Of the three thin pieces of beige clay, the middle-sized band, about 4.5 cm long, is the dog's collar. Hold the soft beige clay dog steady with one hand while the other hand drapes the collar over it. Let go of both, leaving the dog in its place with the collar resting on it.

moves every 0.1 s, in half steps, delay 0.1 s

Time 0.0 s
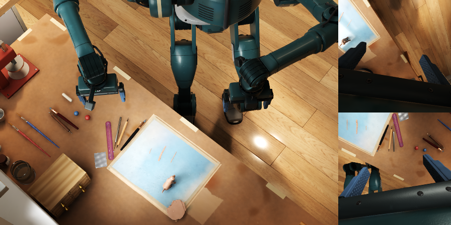C566 R441838415500600500400500492110e415782485 L549835404500600500600500506111e612786446

hold
R500508500496502499500
R500520500492504501500 L500502500502498502500
R498538500484508501500 L500504498503496505500
R500556500473514502500 L503506496505494507495
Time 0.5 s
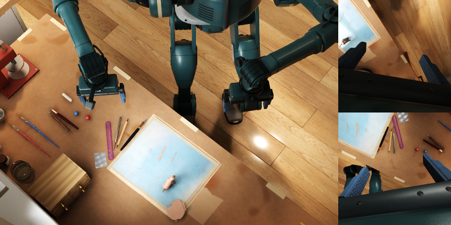C566 R441843414500600493400499495110e412785488 L549835404498600501600502508111e612787446

R500568500469516503500 L503508496509490508500
R500572502467516503500 L503510494511488510496
R502574498467516503500 L503514492512486514500
R509574495467516503488 L503518492515482517495
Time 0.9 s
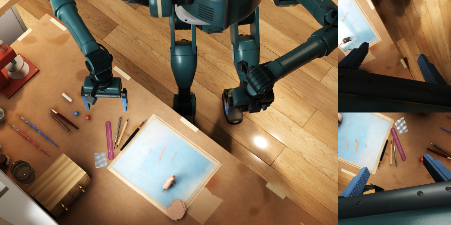C566 R441858415496595470400499508110e405802496 L549837403490599508598508516102e614791445

R518566491473516504500 L505516493515482517500
R526556488481512503500e492584488 L505514493514486514500
R527552486488512502500e497644481 L503512494510488514500
R527546484488514500485e512658478 L501512494510486512496
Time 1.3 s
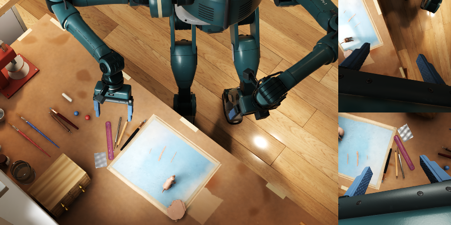C566 R445869413492590457401499517098e403814496 L550840402479597515595516528097e617795444

R545542475494512499500e534652453 L503514492514484514500
R562544470500512500478e552636432 L508518491517482517495
R573542462502510498500e566612418 L506520489517480521500
R578540460504510499478 L506520491519478521495
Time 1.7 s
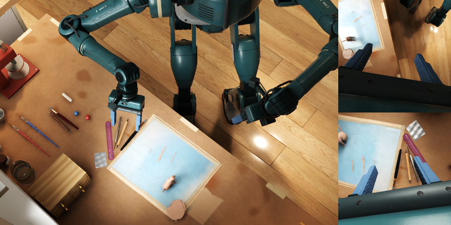C566 R457879406488589456404501527067e413851482 L551844400463590522587525543088e622801444

R580540461506512499500 L506520491519478521500
R582540459506512499479e562530421 L506520489519478521495
R582540459507510497500e551502423 L506522491521476522500
R578538460505510497481e546490429 L506522491521476522496
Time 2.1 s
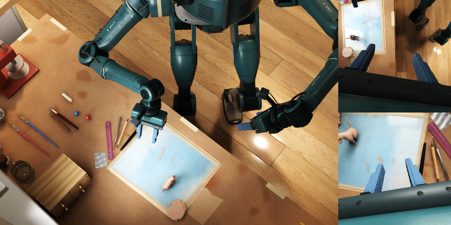C566 R472887399486591460406500534039e424860469 L552848398448581526576530558078e626807444

R575538464505510497500e553496436 L506520491519478521500
R571536465504510499491e554496442 L506520489518478523495
R556528471504508499500e546496457 L506522489518478523500
R538518480502506498500 L506522491521476522495
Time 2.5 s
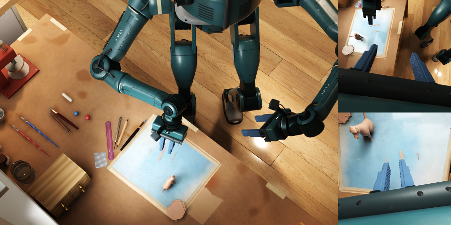C566 R489895390484592466409499541020e438858453 L554853396429565526557531576069e632818446

R518510491 L504520490519476521500
L506520491519478521495
L506520491519478521500
L506522491521478522496
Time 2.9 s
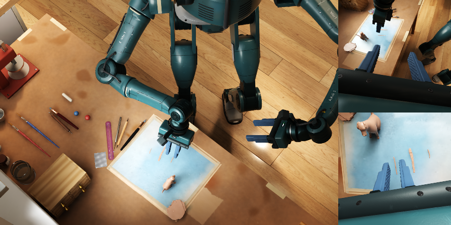C566 R491896389484593466410500543020e441859452 L555857394415549521538527589059e636826449

L506522491521478522500
R500500500 L506520489519476521495
L506520491519476521500
L504520490518478523496
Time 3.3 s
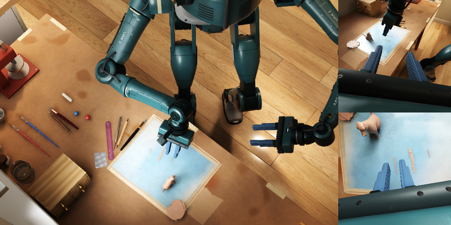C566 R491896389484593466409500543020e441859452 L556861391406532512518518597050e640834453

L506520491519480521500
L506518491517480519497
L503516492515482517500
L503514492512484514500
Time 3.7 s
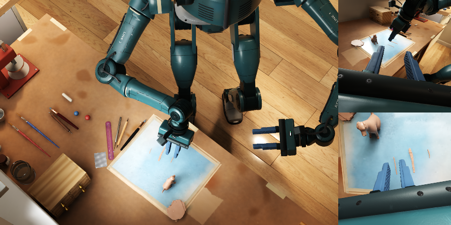C566 R491896389484593466409500542020e441859452 L557865390401517501502507600043e642842457

L503512494510488512500
L503508496509490510500
L501506496505494507500
L500504498503496505497
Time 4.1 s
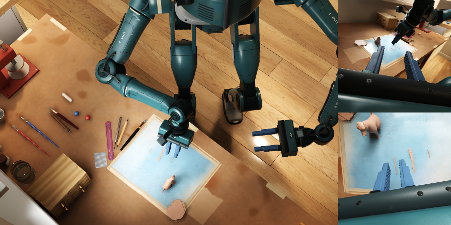C566 R491896389484593466409500542020e441859452 L558867389401510494494501600043e642845459

L500502500502498502497
L500500500
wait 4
R500508500
R500518498
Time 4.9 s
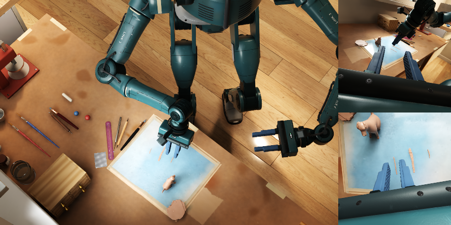C566 R491896389484593466409500542020e441859452 L558868388401509493493500600040e642846459

R500528498
R502532498
R502534498
R502534498
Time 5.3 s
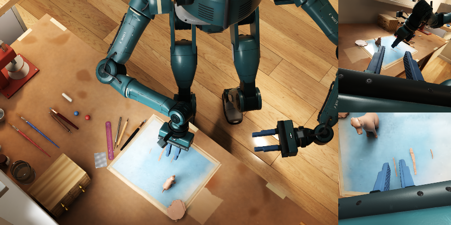C566 R491901389484593466410500543020e441860452 L558868388401509493493500600040e642846459

R500526498
R500516500
hold
hold
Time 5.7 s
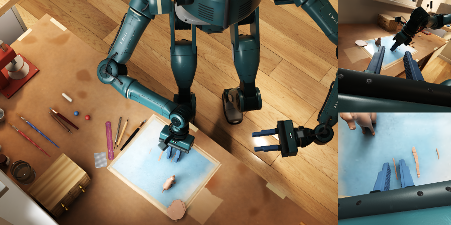C566 R492906389484593466410500543019e441862453 L558868389401509493493500600040e642846459

R500504500
R500500500502500500487
hold
hold
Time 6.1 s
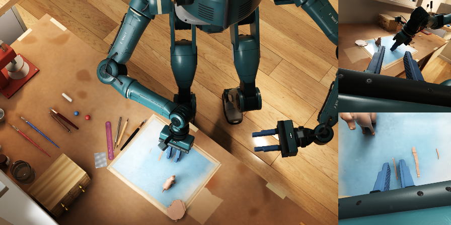C566 R492906389484593466409500543016e441862453 L558868388401509493493500600040e642846459

hold
R498498500
R498500500500500500497
hold
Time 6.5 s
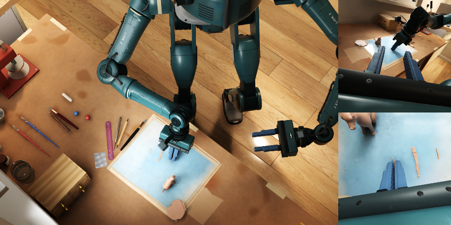C566 R492906389484593466409500543000e441862453 L558868388401509493493500600040e642846459

R500500500500500500506
hold
hold
hold
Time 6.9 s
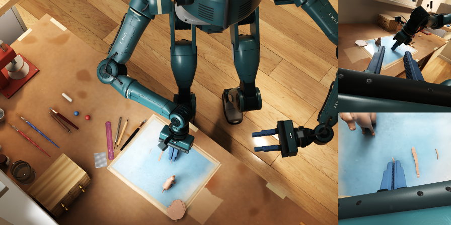C566 R492906389484593466409500543002e441861453 L558868388401509493493500600040e642846459

hold
R502492500500498500500
R504480499500496500500
R507466495500490500500
R511456494500484500500 L498500500
R517452493500482500500 L484502499e495496493
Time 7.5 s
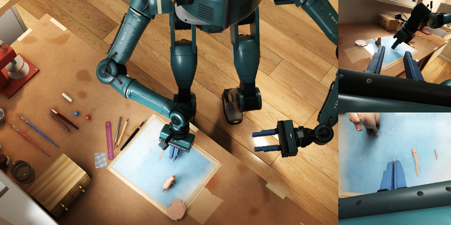C566 R492902388485593466408500539002e441860452 L558868388401509493493500600040e642846459

R522450491500480500500 L466504498
R524452492500478500500 L444504497
R526452490500476500500 L426506496
R530452489500474500500e513484482 L417508496
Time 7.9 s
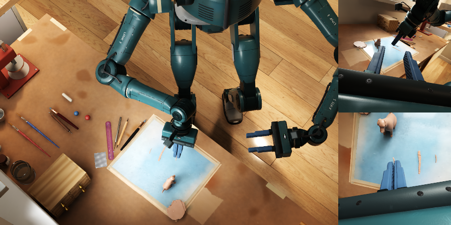C566 R497891387491593464403500523002e442855448 L549868388401509493493500600040e637847456

R533452487500472500500e515486482 L415508496
R533452487500472500500 L418508494
R535454488500474500500 L420508495
R530462489500478500500 L436506497
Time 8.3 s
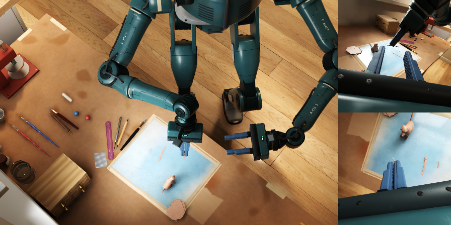C566 R504880384499593462400500503002e445851443 L531870387401509493493500600040e627850450

R522474491500484500500 L456504497
R513486496500492498500 L478502498
R504496499
R500500500500500500500 L500500500
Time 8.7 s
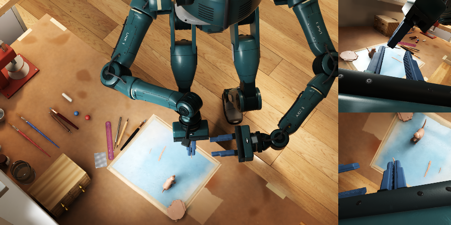C566 R508876383503593463400500493002e447849442 L523871386401509493493500600040e622850449

hold
L498500500
L492502499504500501500
L484502497508502501500
L476504496510504502500
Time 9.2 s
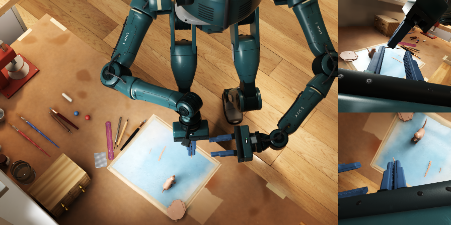C566 R508875383502593463400500493002e447849442 L522871386401509493493499600040e622851448

L469506493512504500500
L464506494514504500500
L463506494514502502500
L458506495512502502500
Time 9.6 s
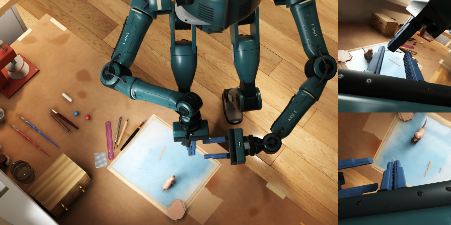C566 R508876383502593463400500493002e447849442 L516872385400508497496490599040e614850446

L454506496510502500500e453494488
L460504499e463492490
L472502499
L486502500
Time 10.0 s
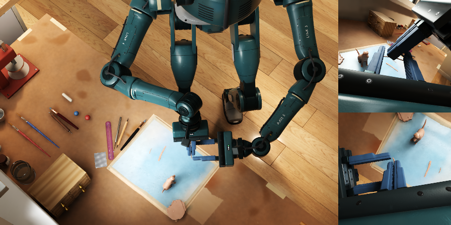C566 R508875383503593463400500493002e447849442 L507873384400508499498483599040e604850443

hold
hold
hold
R500496498
R498490498
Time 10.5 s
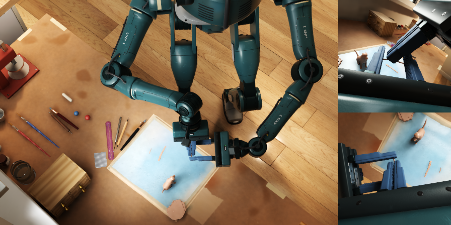C566 R508876383503593463400500493002e447849442 L505873384400508499498483599040e604850443

R498486498
R498484498
R499482496
R499482496
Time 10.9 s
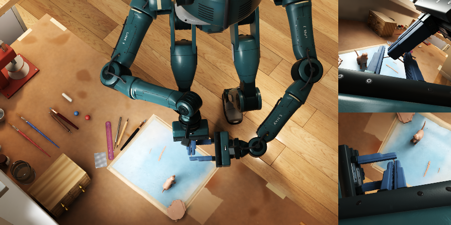C566 R508873382503593463400500493002e447847441 L505873384400508499498483599040e604850443

R498484498
R498488498
hold
hold
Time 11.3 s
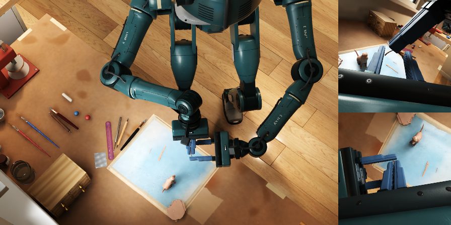C566 R508870382502593463400500493002e448846440 L505873384400508499498483599040e604850443

hold
R500500500 L500500500500500500497
R500498500
hold
R500496500
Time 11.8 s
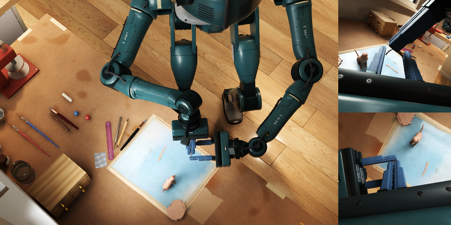C566 R508869382502593463400500493002e448845440 L506873384400508499497483599037e604850443

hold
hold
hold
R500500500500500500506
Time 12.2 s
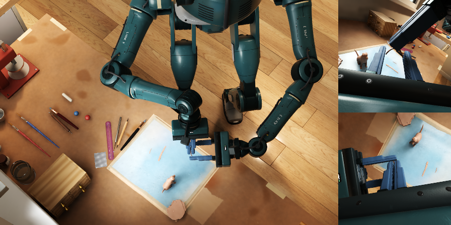C566 R508869382503593463400500493002e448845440 L505873384400508499497483599037e604850443

hold
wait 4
R500500502
R501500504
R501498506
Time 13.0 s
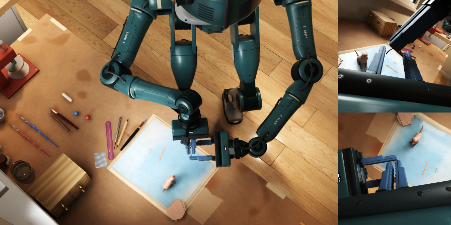C566 R508869382503593463400500493006e448845440 L505873384400508499498483599037e604850443

R501498506
hold
hold
hold
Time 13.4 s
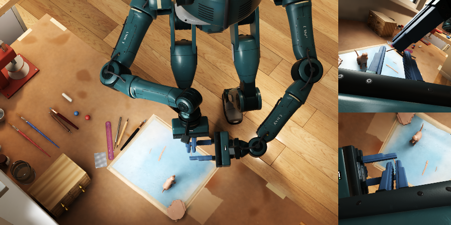C566 R508868383503593463400500493008e447845440 L505873384400508499498483599037e604850443

R500500500500500500503
R500500500500500500503
R500498500
R500496498
R498492498
R499488496
R499486496500500500503
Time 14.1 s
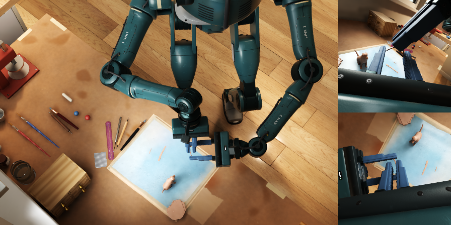C566 R508868383503593463400500493008e447845440 L505873384400508499498483599037e604850443

R501488496500500500503
R499490496500500500495
R499490496
hold
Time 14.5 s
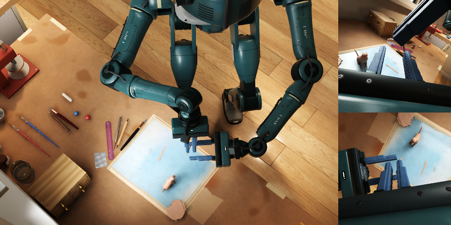C566 R508865382502593463400500493006e448843439 L505873384400508499498483599037e604850443

hold
hold
hold
hold
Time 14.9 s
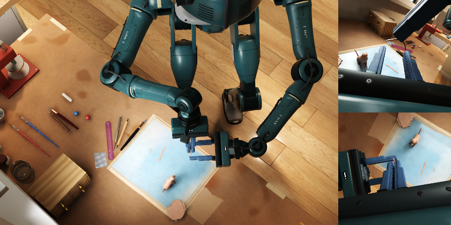C566 R507864381502593463400500493002e448843439 L505873384400508499498483599037e604850443

L500500500500500500511
hold
hold
hold
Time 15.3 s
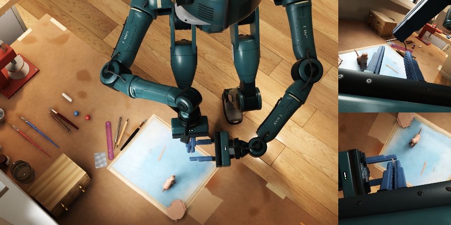C566 R507864381503593463400500493002e448843439 L505873384400508499498483599048e604850443

L500498500
L500494498494502501500
L501488496488502500500
L501484496482502499500
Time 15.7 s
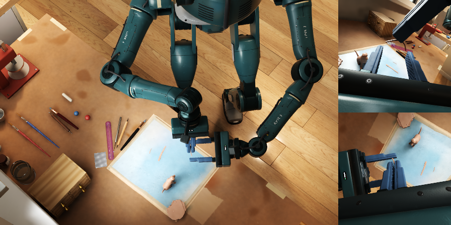C566 R507864381503593463400500493002e448843439 L506873384400508499498485599048e604850443

L503480496478502500500
L503482496478502500500
L500486498482502501500
L500492500490502500500
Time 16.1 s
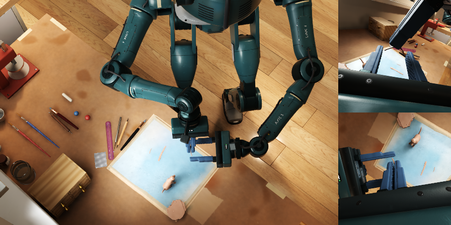C566 R507864381503593463400500493002e448843439 L506869383400508499499500600048e604849443

hold
hold
hold
L500500500500500500495
hold
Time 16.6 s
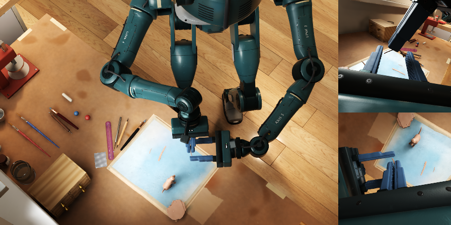C566 R507864381503593463400500493002e448843439 L506868383400508500500504600048e604848443

hold
hold
R500498500496500499500 L500500500500500500496
R500496500490500500500
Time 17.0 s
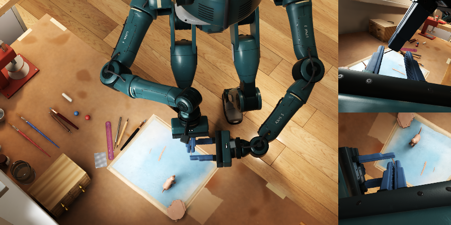C566 R508864381503592462400500493002e448843439 L506868383400508500500504600039e604848443

R500496500486500500500 L500500500500500500496
R500496500484500499500e490514511
R500496500484500499500 L498500500500500500496
R502496500484500499500
